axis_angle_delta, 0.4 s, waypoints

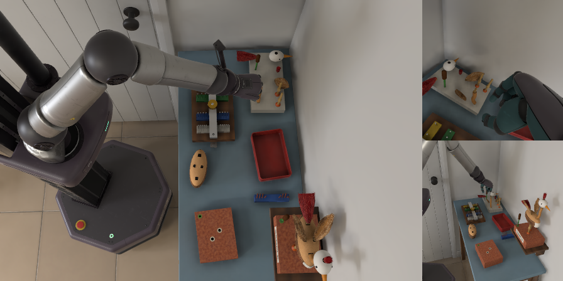R 492 364 1017, -12 21 -97, 91 41 -2, 13, tips 15 27 125, 15 66 125, 6 44 74, -10 40 66, -22 40 59. Base. Camera 569 -197 2178, -10 29 -95, 95 32 0

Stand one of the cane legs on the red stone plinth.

position: 1.1 3.2 -0.3; rotation: 0.59 0.10 -0.80 13.0; gripper: 1.3; thumb: 0.0 0.0 0.0; index: 0.0 0.0 0.0; middle: 0.0 0.0 0.0; ring: 0.0 0.0 0.0; little: 0.1 -0.1 0.0
